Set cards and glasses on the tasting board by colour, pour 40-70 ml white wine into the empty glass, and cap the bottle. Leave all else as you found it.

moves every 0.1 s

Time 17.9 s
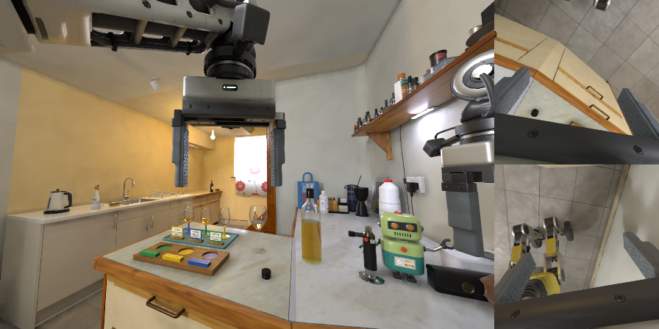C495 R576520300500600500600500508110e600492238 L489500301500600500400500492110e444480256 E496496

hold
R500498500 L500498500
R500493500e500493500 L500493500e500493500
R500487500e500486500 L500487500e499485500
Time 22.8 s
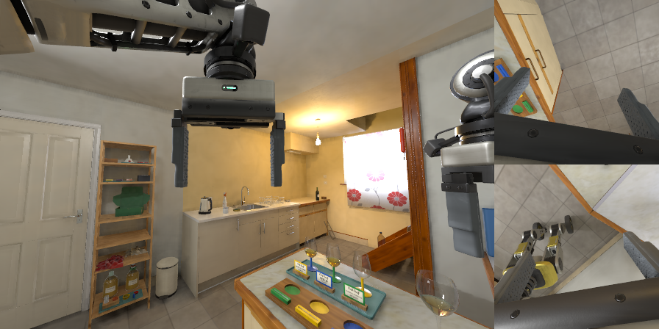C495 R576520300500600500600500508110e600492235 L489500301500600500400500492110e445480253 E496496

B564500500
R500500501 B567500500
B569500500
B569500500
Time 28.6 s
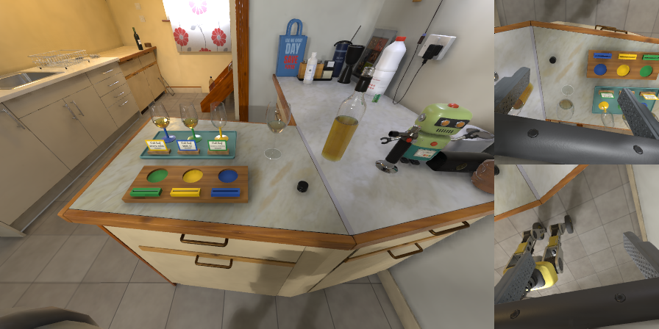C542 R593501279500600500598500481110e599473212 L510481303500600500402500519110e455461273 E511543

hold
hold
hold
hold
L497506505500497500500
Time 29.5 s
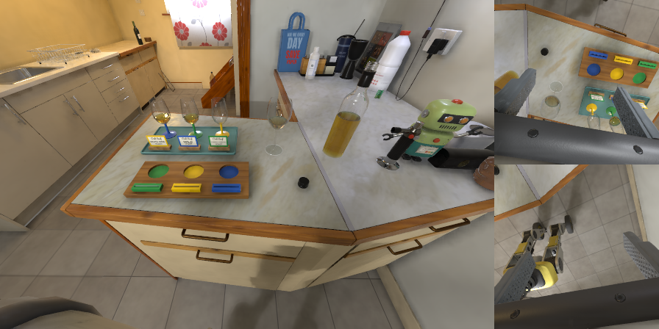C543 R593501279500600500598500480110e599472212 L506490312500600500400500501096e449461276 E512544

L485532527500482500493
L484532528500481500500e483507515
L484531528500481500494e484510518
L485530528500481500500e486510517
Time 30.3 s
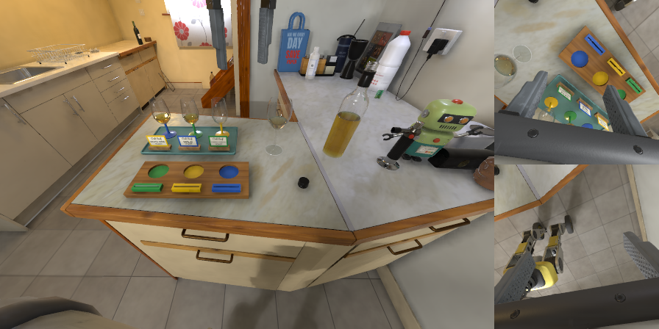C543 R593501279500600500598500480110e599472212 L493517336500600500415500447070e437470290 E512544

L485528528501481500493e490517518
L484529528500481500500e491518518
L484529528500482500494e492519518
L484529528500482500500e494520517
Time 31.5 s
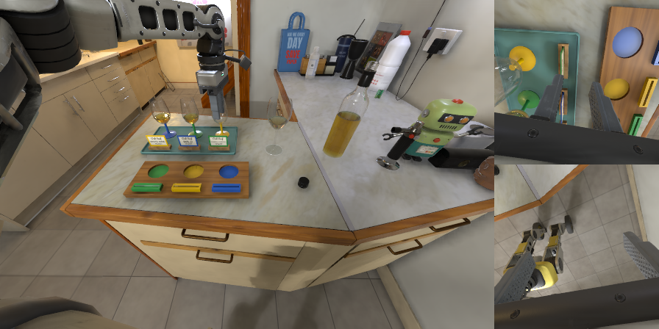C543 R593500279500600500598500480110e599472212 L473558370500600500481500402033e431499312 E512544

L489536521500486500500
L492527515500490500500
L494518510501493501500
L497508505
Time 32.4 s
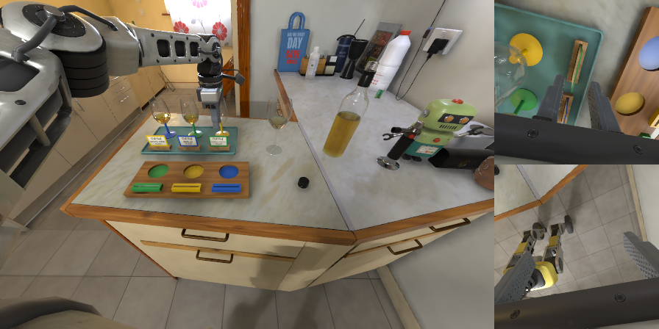C543 R593500279500600500598500480110e599472212 L469571378500600500499500400030e435508315 E512544

hold
L499508500
L498518500500500500497
L498528499
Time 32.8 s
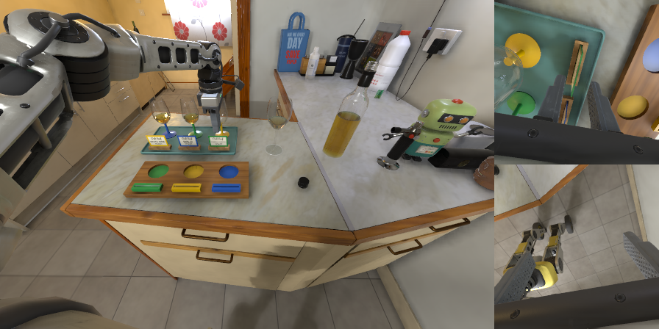C543 R593500279500600500598500480110e599472212 L468576378500600500499500400027e434510315 E512544

L498531500501500500493
L498527500
L499519500
L500510500
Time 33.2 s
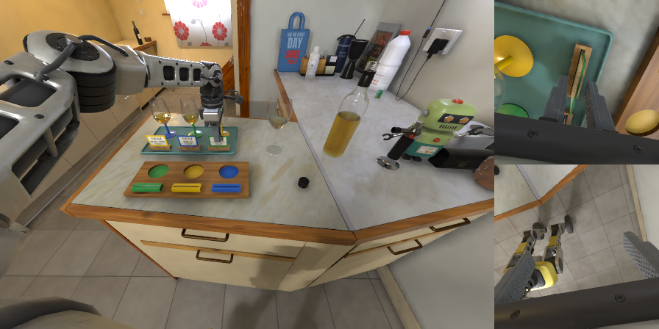C543 R593500279500600500598500480110e599472212 L468586378500600500499500400022e433514316 E512544

hold
hold
L500500500500500500478
hold
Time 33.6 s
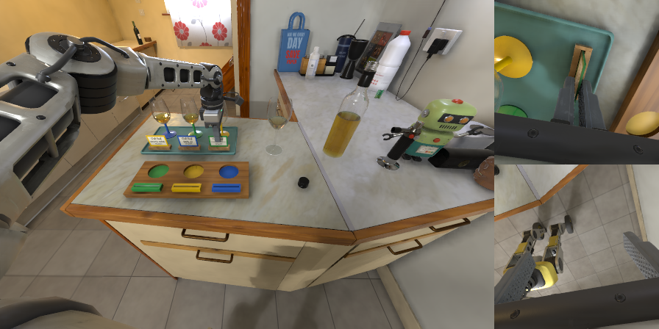C543 R593500279500600500598500480110e599472212 L468587378500600500499500400007e433515317 E512544

hold
hold
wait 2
L500491500
L500482498
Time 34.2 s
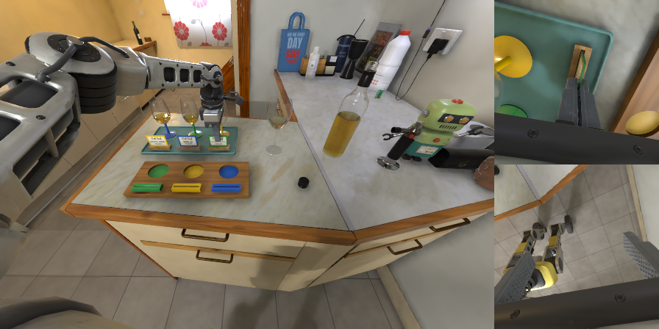C543 R593500279500600500598500480110e599472212 L468585378500600500499500400001e433514316 E512544

L500475490
L498474479
L491483467e464481488
L481494459e452490484
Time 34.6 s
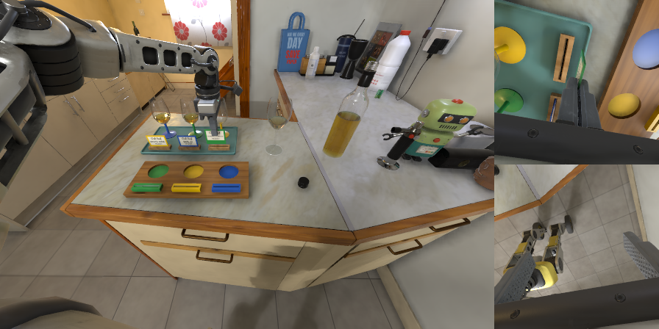C543 R593500279500600500598500480110e599472212 L466576369499600501499501400001e423506313 E512544

L469500462e450495481
L459500469
L454500472e451506475
L453501473e453511473
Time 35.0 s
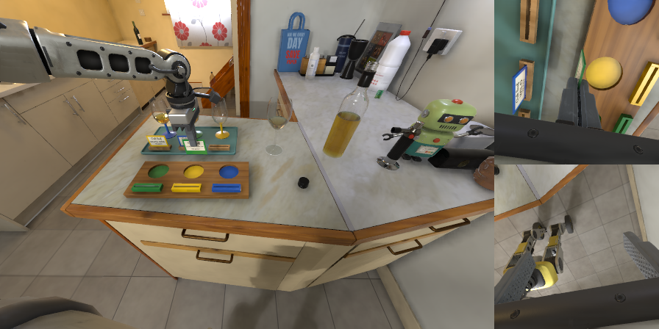C543 R593501279500600500598500480110e599472212 L450576355500600501499501400001e402506303 E512544

L454501473499500500500
L455500472
L457501470e461519463
L460502467
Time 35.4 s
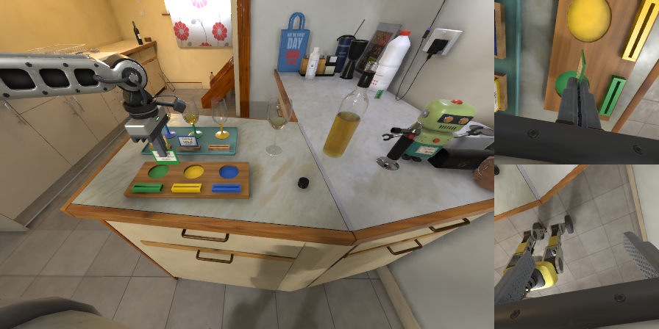C543 R593501279500600500598500480110e599472212 L431576342500600501499501400001e384512288 E512544

L471503465
L483504465
L492504471
L497503480
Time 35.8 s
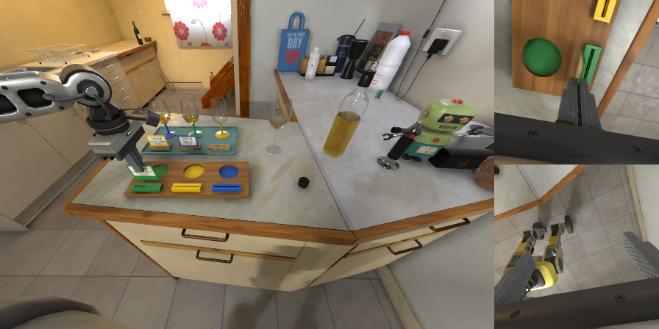C543 R593500279500600500598500480110e599472212 L422577328500600501499501400001e374520274 E512544

L500502490
L500501497
hold
hold
L500501500
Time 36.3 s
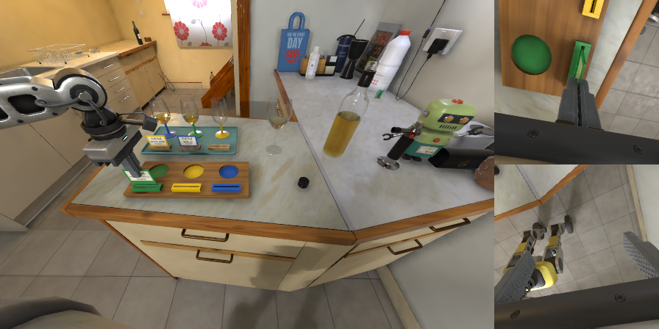C543 R593500279500600500598500480110e599472212 L422578326500600500499500400001e373521273 E512544

L501503500
L501505500
L501506499
L500506499
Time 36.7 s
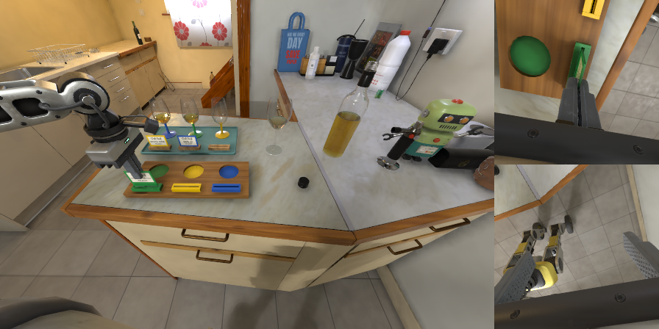C543 R593500279500600500598500480110e599472212 L422580325500600500499500400001e373521273 E512544

L500506500
L500506500
L500506500
L500504500
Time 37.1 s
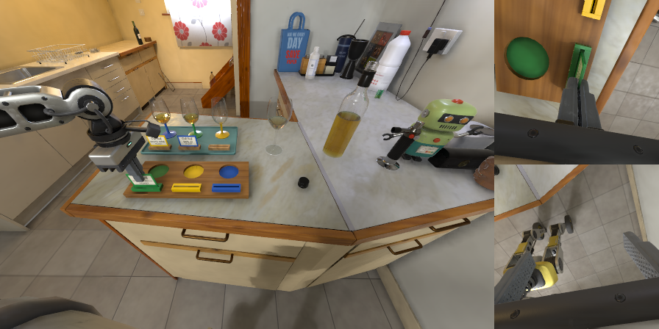C543 R593500279500600500598500480110e599472212 L422582325500600500499500400001e373521273 E512544

L500502500
hold
hold
L500500500500500500526
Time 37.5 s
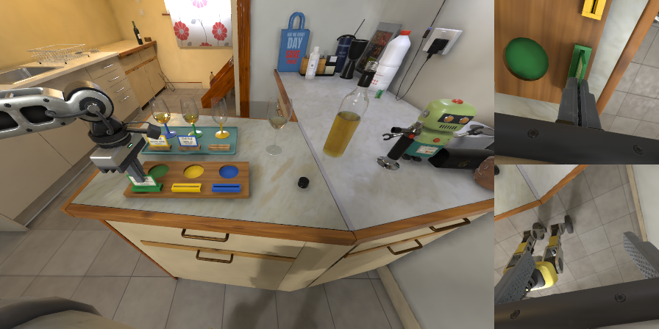C543 R593500279500600500598500480110e599472212 L422583325500600500499500400001e373522273 E512544

hold
hold
hold
hold
L500493500
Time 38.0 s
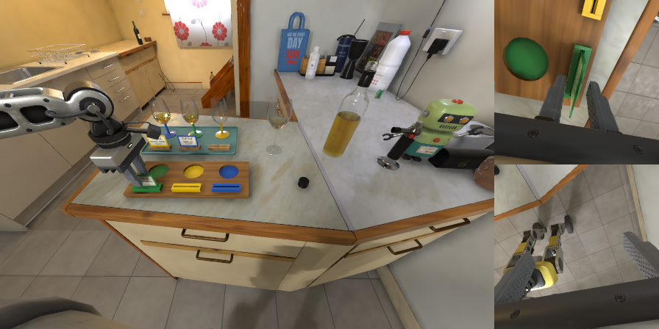C543 R593500279500600500598500480110e599472212 L422583325500600500499500400027e373522273 E512544

L500484501
L499476508
L496472518
L493479534
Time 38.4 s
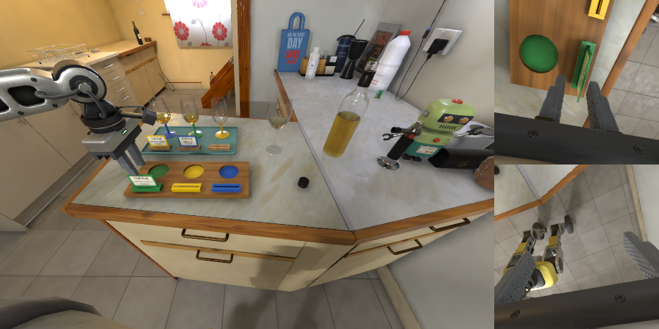C543 R593500279500600500598500480110e599472212 L422574329500600500499500400027e374519275 E512544

L491492547499500500503
L490499552
L490500553
L489500554e528490533
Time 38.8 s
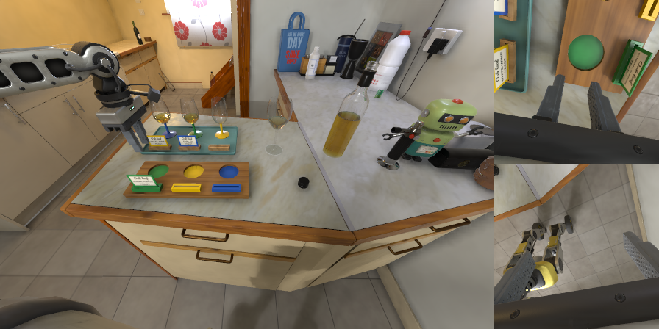C543 R593500279500600500598500480110e599472212 L417571350500600499499499400030e383514288 E512544

L489500554e531493532
L490500550e533499532
L491501544e535501530
L493501534e530504523
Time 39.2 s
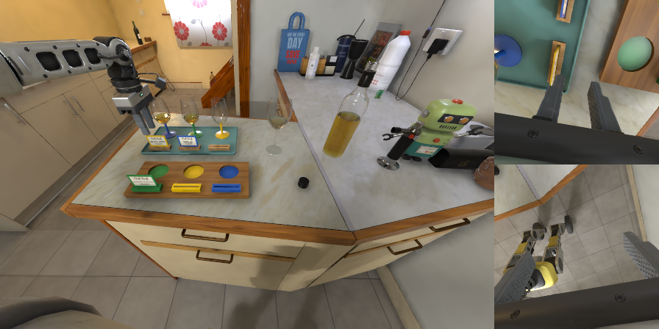C543 R593501279500600500598500480110e599472212 L413571371501600499499499400030e397513302 E512544

L495500524
L497501513
hold
hold
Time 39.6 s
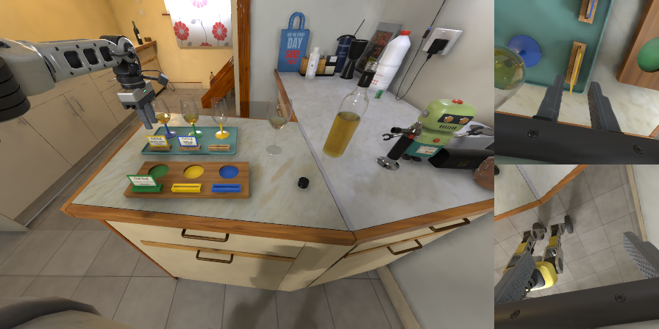C543 R593501279500600500598500480110e599472212 L412572378500600499499499400030e404514307 E512544

L500499500501500500500
hold
hold
L498509500
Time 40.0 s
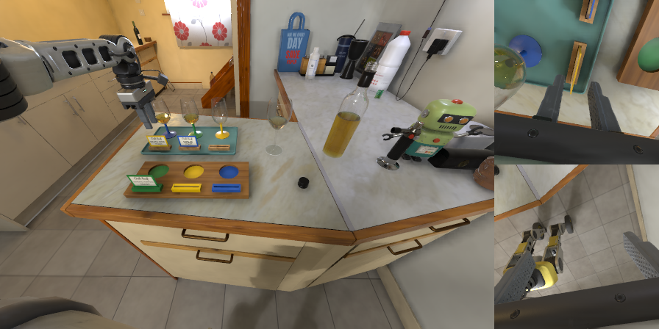C543 R593501279500600500598500480110e599472212 L412571378500600500499500400030e403514306 E512544

L497518500500500500497
L496527500
L497531501500500500495
L498527500
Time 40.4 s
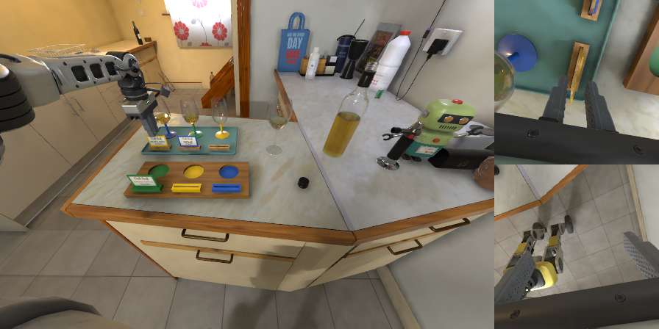C543 R593501279500600500598500480110e599472212 L411580378500600500499500400022e403519307 E512544

L499519500
L499509500
L500503500
hold
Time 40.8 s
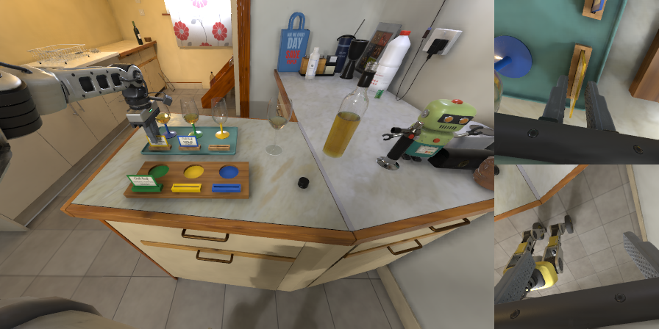C543 R593501279500600500598500480110e599472212 L410587378500600500499500400022e403521307 E512544

L500500500500500500478
hold
hold
hold
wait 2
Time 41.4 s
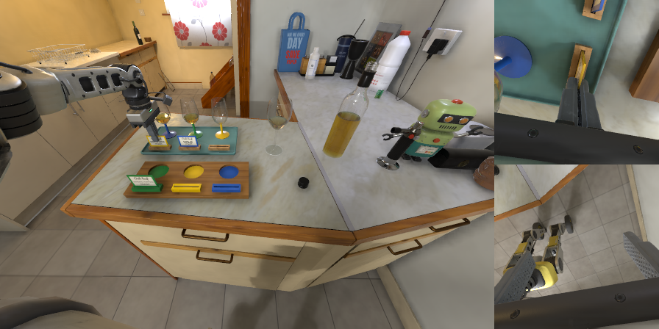C543 R593501279500600500598500480110e599472212 L410587378500600500499500400001e403521307 E512544

L500492500
L500483499
L500475491
L501474481
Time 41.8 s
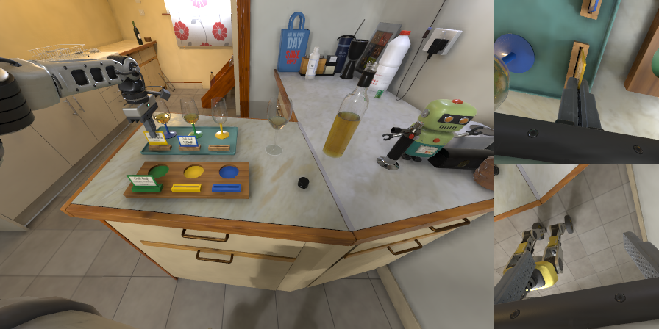C543 R593501279500600500598500480110e599472212 L410581377500600500499500400001e401518305 E512544

L506483468
L515494459e469490472
L527500461e478493478
L537501467e490495489
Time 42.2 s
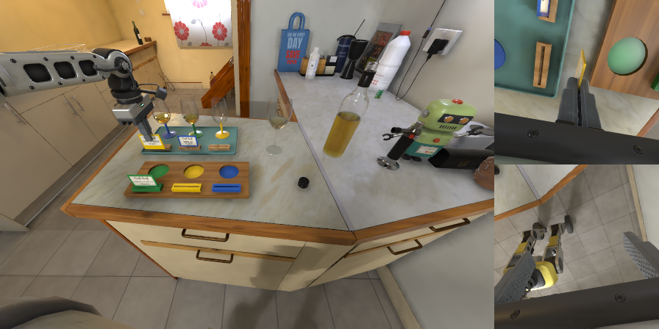C543 R593500279500600500598500480110e599472212 L417576362500600501499501400001e389514295 E512544

L542501470
L544500471
L544500471
L543500471
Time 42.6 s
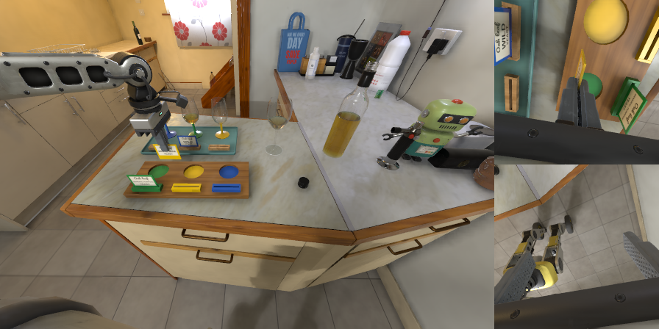C543 R593500279500600500598500480110e599472212 L435576349500600500499500400001e389512294 E512544

L539501468
L535502465e506492503
L525503464e501494499
L514504465
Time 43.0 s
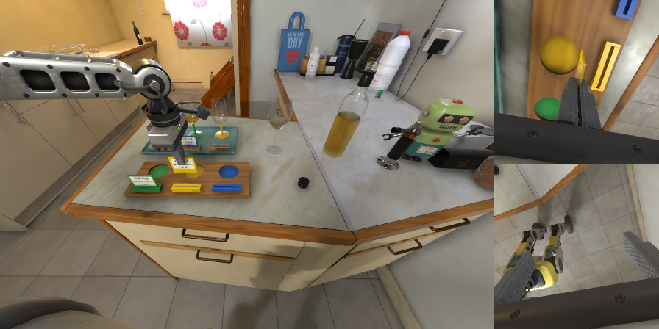C543 R593501279500600500598500480110e599472212 L450577334500600500499500400001e390509295 E512544

L506504472
L502503481
L500501491
hold
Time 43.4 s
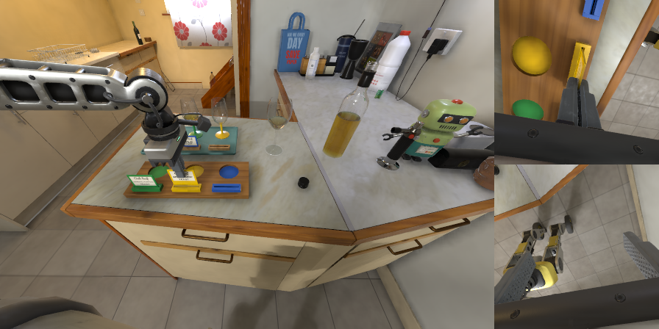C543 R593501279500600500598500480110e599472212 L451578325500600500499500400001e388510293 E512544

hold
hold
L500502500
L500504500
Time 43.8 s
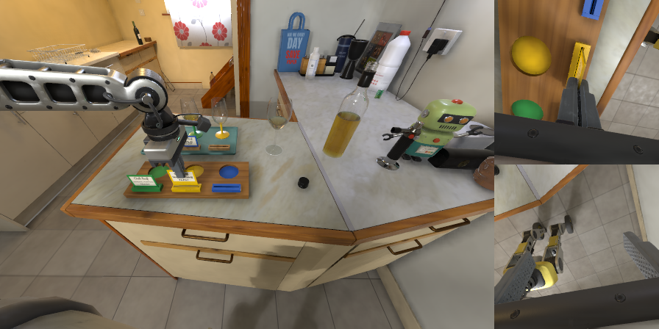C543 R593501279500600500598500480110e599472212 L451578325500600500499500400001e388511293 E512544

L500506500
L500506500
L500506500
L500505500
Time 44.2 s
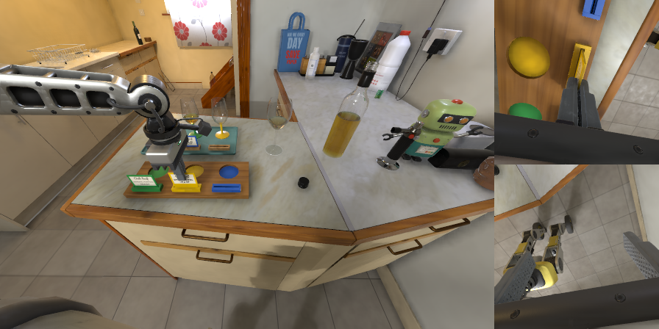C543 R593501279500600500598500480110e599472212 L451581325500600500499500400001e388511293 E512544

L500505500
L500506500
L500505500
hold
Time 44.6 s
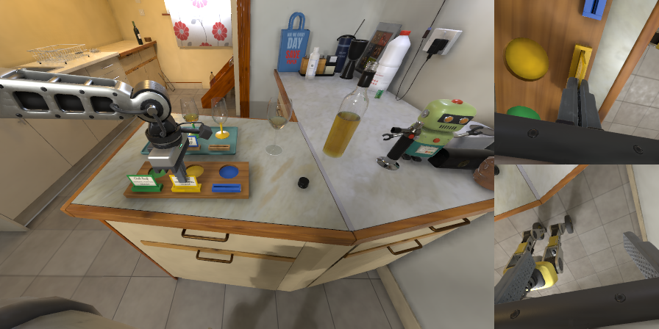C543 R593501279500600500598500480110e599472212 L451583325500600500499500400001e388512294 E512544

hold
L500500500500500500526
hold
hold
hold
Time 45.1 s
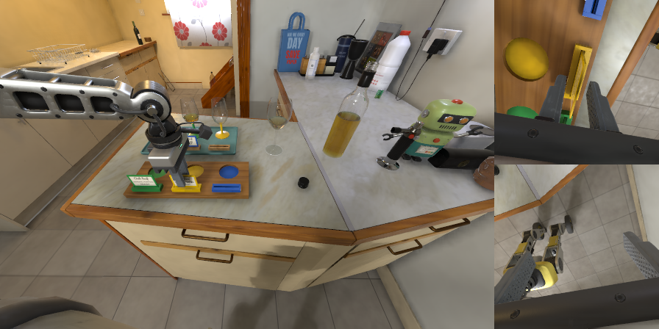C543 R593501279500600500598500480110e599472212 L451583325500600500499500400027e388512294 E512544

L500498500
L500490500
L499481502
L498474511
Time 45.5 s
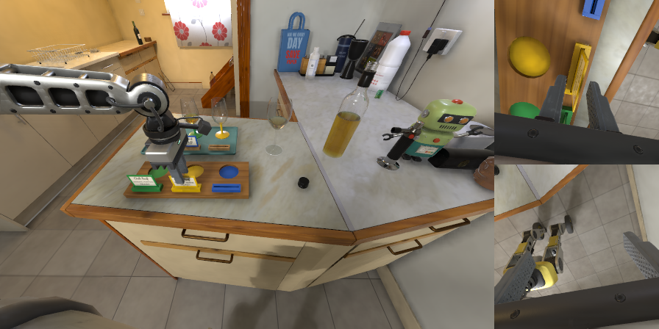C543 R593501279500600500598500480110e599472212 L451579326500600500499500400027e388511293 E512544

L496474523
L493484538e511492508
L490495549500500501503e515495513
L489499553e519499517
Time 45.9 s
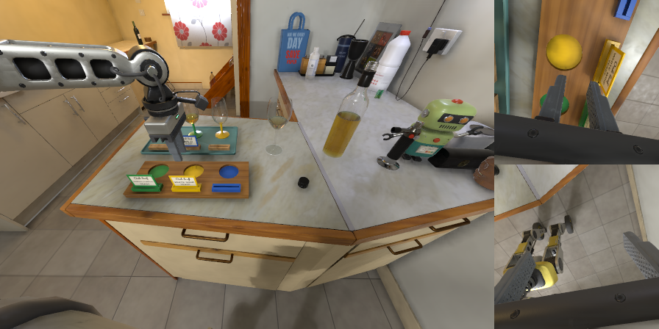C543 R593500279500600500598500480110e599472212 L448572341500600500499500400030e392508296 E512544

L489500553e521501518
L489500553e524502519
L490500552501500500500
L491501548
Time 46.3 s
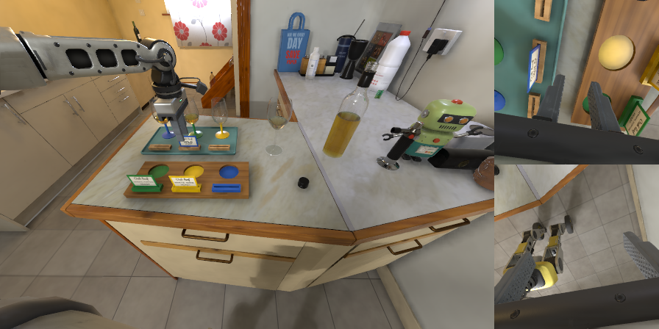C543 R593501279500600500598500480110e599472212 L444571363500600499499499400030e403509305 E512544

L492501542
L494500531
L496500520
L498501510
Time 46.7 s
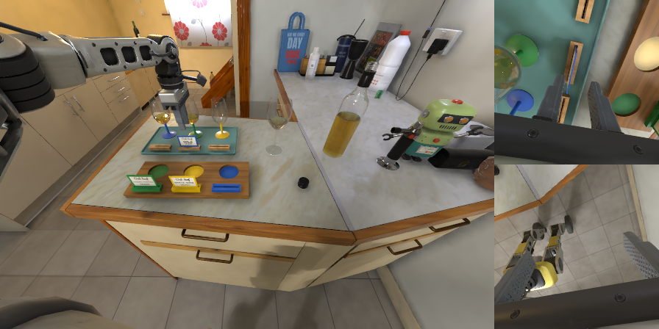C543 R593501279500600500598500480110e599472212 L441571377500600499499499400030e413512311 E512544

L499501503
hold
hold
L499508500
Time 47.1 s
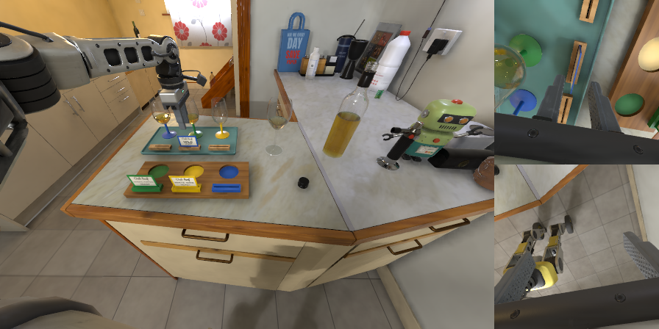C543 R593501279500600500598500480110e599472212 L441572378500600500499500400030e413513311 E512544

L497518500500500500497
L496527500
L496531500500500500495
L498527500
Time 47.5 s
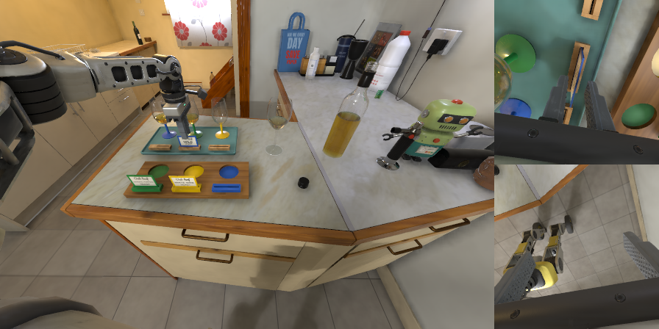C543 R593501279500600500598500480110e599472212 L439583378500600500499500400022e413517312 E512544

L499519500
L500509500
L500503500
hold
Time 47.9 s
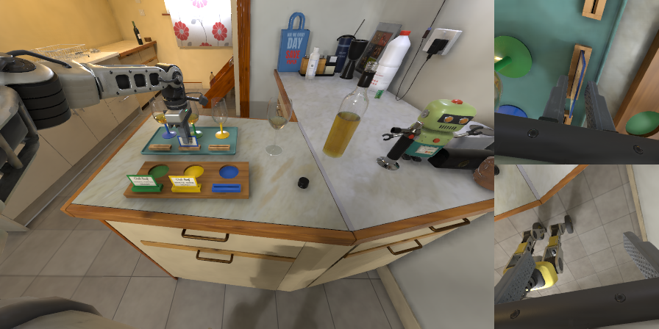C543 R593501279500600500598500480110e599472212 L439587378500600500499500400022e413520312 E512544

L500500500500500500478
hold
hold
hold
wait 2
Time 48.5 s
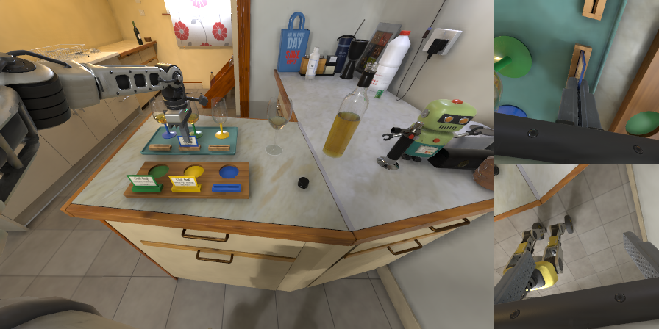C543 R593501279500600500598500480110e599472212 L439587378500600500499500400001e413520312 E512544

L500492500
L500483499
L500475491
L501474481
